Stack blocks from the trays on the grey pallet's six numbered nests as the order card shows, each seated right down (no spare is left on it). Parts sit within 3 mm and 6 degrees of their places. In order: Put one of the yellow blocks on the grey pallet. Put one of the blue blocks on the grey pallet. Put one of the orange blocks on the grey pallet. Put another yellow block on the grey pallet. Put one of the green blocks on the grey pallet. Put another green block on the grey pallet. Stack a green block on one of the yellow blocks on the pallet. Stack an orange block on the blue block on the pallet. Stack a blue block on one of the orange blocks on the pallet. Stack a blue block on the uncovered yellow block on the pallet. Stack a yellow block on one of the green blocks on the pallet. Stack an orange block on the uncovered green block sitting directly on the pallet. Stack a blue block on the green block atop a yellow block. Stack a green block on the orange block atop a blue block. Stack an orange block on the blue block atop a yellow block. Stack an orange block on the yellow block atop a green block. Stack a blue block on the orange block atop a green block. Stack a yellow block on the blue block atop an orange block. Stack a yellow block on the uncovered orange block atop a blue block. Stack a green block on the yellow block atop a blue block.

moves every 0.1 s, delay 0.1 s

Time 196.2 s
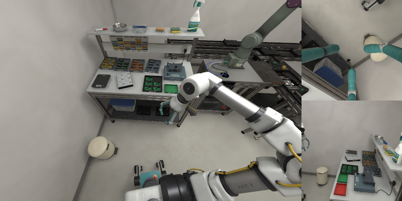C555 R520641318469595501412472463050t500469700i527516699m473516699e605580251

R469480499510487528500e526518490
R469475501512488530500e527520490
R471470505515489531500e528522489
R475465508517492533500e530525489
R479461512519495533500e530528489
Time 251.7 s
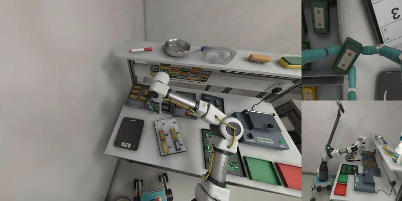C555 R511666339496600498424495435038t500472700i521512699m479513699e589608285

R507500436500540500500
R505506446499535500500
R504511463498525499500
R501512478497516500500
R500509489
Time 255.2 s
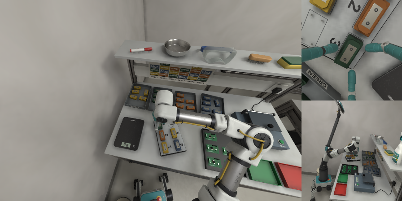C555 R514666319498600501403498478055t500466700i529517699m471517699e597603278

R517490543500465499500e494517515
R518497549500461499500e491518517
R519504551500459499500e491521518
R520509551501458499500e490522519
R519513549501458498500e490524518
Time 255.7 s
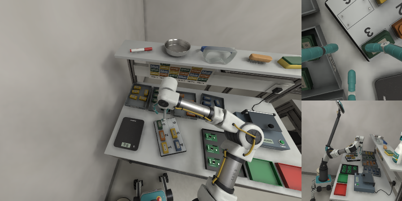C555 R521663336498600499424498435055t500466700i529517699m471517699e594609284

R518517546502460499500e491523517
R515519539501464499500e491521515
R512519531501470499500
R508516521501478499500
R504511511502485499500
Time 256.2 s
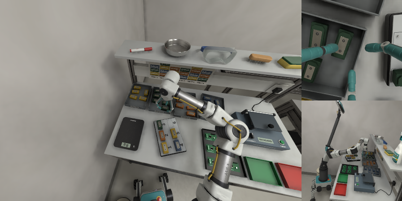C555 R527670353499600499464499407055t500466700i529517699m471517699e591616289

R501506504
R500502501501496500500
hold
hold
hold
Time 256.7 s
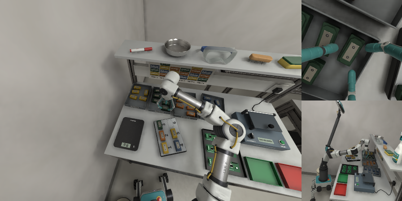C555 R528673355500600500474500403055t500466700i529517699m471517699e591618289

R499500498
R499506496
R499512495
R499517495
R499518496
R499513498
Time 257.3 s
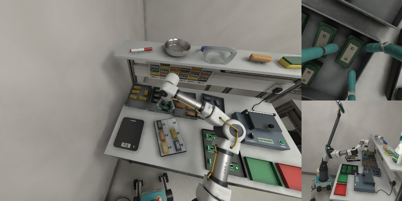C555 R528677354500600500474500403055t500466700i529517699m471517699e593620290

hold
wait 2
Ri501502501
hold
Ri501503501
Rt500504500i497500500m502499500
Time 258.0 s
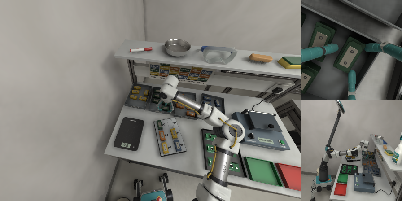C555 R528679354500600500474500403054t500466700i529516700m471517699e593621290

Rt500506500i495498500m507496501
Rt500506500i495498500m508495501
Rt500506500i495498500m504497500
Rt500503499i498499499m502498499
Rt500507498i493495498m507496497
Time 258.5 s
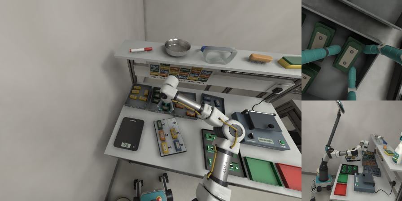C555 R528680354500600500474500403042t500472700i524515700m477514700e593621290

Ri493494498m509495497
Rt500507498m508494498
R499496498i498496499m505493498
R499490498500502500500m502492499e497494499
R499482497500505500500m500493499
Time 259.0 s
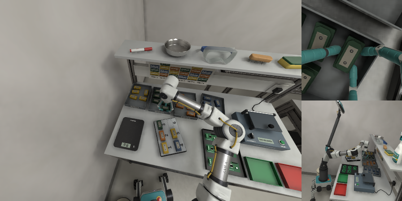C555 R528679354500600500474500404035t500472699i519513698m482513698e593621289

R500473494501513500500
R501468487501522500500i501496500
R503469475500532500500
R504473463500538500500e516482483
R505480454500542499500
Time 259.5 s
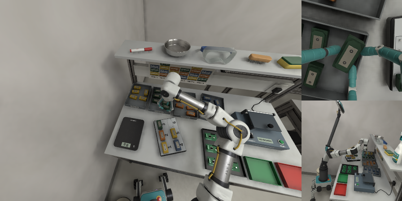C555 R529669349500600501446500416036t500472699i519512699m481512699e595615286

R507487448500544499500i502495500m500493500
R507493446500544500500
R507497446500543500500e528492476
R506502452499539500500e524493478
R505506461499533500500
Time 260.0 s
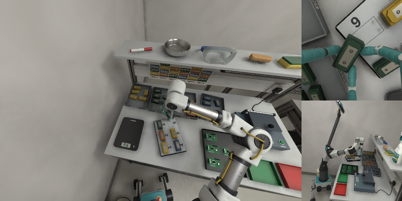C555 R532666329501600502408501460036t500471699i519512699m481512699e606609276

R503510472499525500500
R501511483499517500500
R500508491
hold
hold
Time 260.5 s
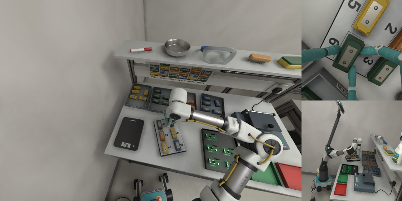C555 R533670322501600501402501482036t500471699i519512699m481512699e609609273

hold
hold
R499501500500501500500
R499503501
R499504501500502501500
R499505501
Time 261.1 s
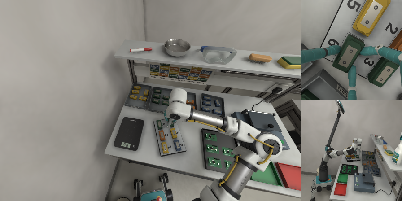C555 R533671322501600500401501484036t500471699i519512699m481512699e609610274

R499505500
R499505499500500500500
hold
hold
hold
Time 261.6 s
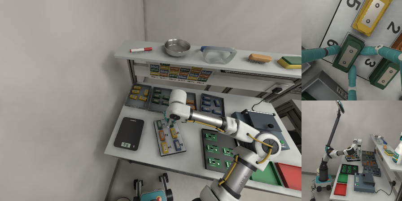C555 R533673322500600500401500484036t500471699i519512699m481512699e610611274

hold
Rt500504499i501498500m500497499
R499498499t500499500i500499500m500500501
Ri501500500m499500500
Rt500499500i502501500m498501500
Rt500499500i503502500m497501500
Rt500498500i503502500m497501500
Rt500494500i507504500m492504500
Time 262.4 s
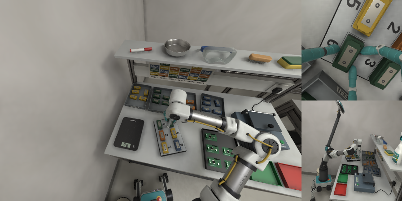C555 R533673322500600500401500484042t500469699i521513699m479514699e610611274

Rt500496500i507503501m492503500
Rt500499500
R499497499t500502500
R499490499
R499482500500498500500
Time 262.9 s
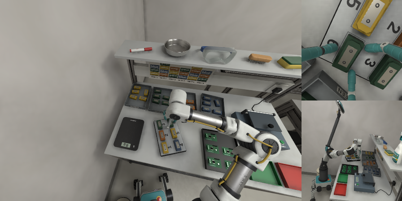C555 R533673322500600500401500484055t500466699i529517700m471517700e610611274

R499474504500494499500
R498472513500487498500e486492506
R497476527499477497500e478494513
R496484541499468496500e471498520
R495492551500462495500
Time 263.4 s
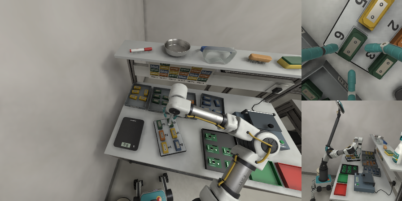C555 R532664328502600500405502469054t500466699i529517700m471517700e603608277

R495499556500459495500
R495504557501457495500
R495508557502456495500e466515527
R496512556503456495500e469516524
R496513553504458496500e473514520
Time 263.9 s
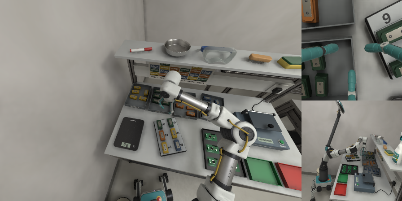C555 R531665350508600502437506423054t500466699i529517700m471517700e590612287

R497516545504463496500
R497516536503469497500
R498514524503477498500
R498511514502484498500
R499507506502491499500
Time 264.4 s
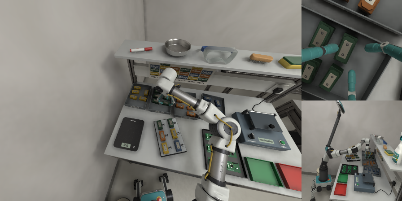C555 R530670366509599509477511403054t500466699i529517700m471517700e584616291

hold
hold
hold
R499499499
hold
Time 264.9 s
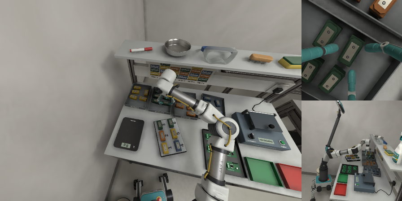C555 R530672367509599511483512402054t500466699i529517700m471517700e584617291

R499501498
R499509497499501501500
R499516496
R499521497498501501500
R498519498
hold
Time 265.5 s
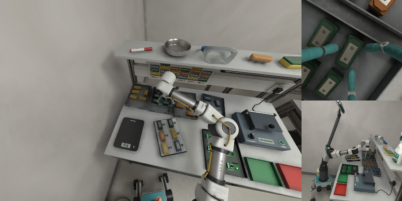C555 R530678366508599509482511402054t500466699i529517700m471517700e586620292

hold
hold
hold
R500499499t500504500i496498500m503498500
Rt500509500i495497500m504498500
Rt500505500i495497500m504498500
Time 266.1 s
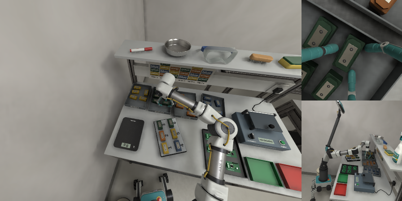C555 R530679366508599509481510402050t500469699i527515700m472516700e586621292

Rt500505500i495497500m504498500
Rt500499500i500499500m504497500
R499498498m504497500
R499496498t500504499i495497499m503498499
R499491498502501500500t500509498i490494497m507495498e499496499
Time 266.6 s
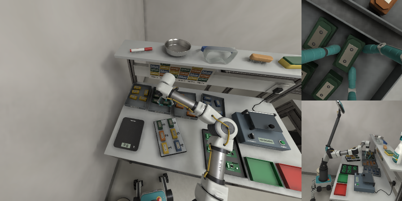C555 R530679366508599509481510402043t500471700i524514700m477514700e586621292

R499483495502503499500e498491497
R498471488502508499500t500508498i495495498m506494498e497485495
R496463477501513500500i499496500e500483493
R494463464500518500500i500495500m502494499
R492467450500522501500e511480486
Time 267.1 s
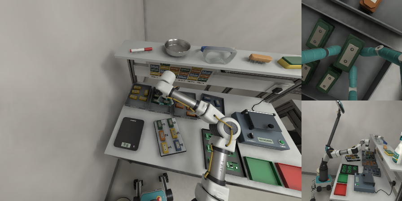C555 R529670362510599510470512405036t500472699i518513699m481513699e587615290

R491473437499526501500e517481483
R490477428499528501500e519479480
R489483422499529501500e520482480
R489489419499530501500i501494500m501493499e520483479
R489494418498531501500e519483478
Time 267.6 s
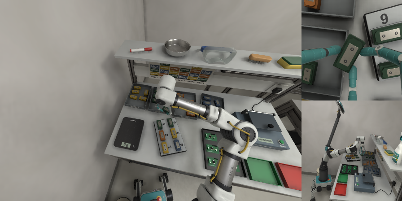C555 R526662335511599506438512423036t500472699i518512699m481513699e594607282

R489495416498531501500e516482478
R489496414498531501500e516481476
R489497414498531501500e514481476
R489498415498531501500e512480475
R489500420498530501500e511488482
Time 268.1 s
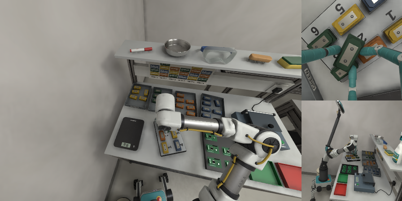C555 R522660302511599501411510455036t500472699i518512699m481513699e600598272

R491505431499527501500e509497490
R493510445498522501500e508507500
R495513464497515501500e507513506
R496512480497509501500e504515510
R498508491
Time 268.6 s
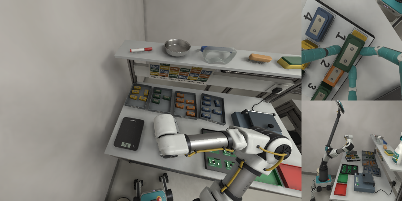C555 R520664281510599496402509481036t500472699i518512699m481513699e602598271

hold
hold
R499500498499500500500
hold
R499499499
